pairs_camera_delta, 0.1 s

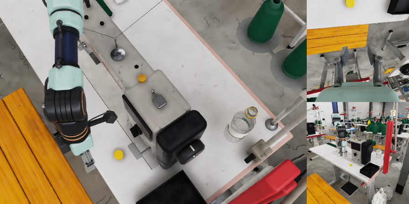R -184 149 788, -3 62 78, 59 64 -49, 52. Base. Camera 1705, 0 -39 -92

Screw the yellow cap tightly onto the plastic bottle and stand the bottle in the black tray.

position x=+28 y=-4 z=+34 rotation rx=+6.5 ry=+5.8 rz=+6.2 | base forward=+0 left=+0 turn_left=+0.0
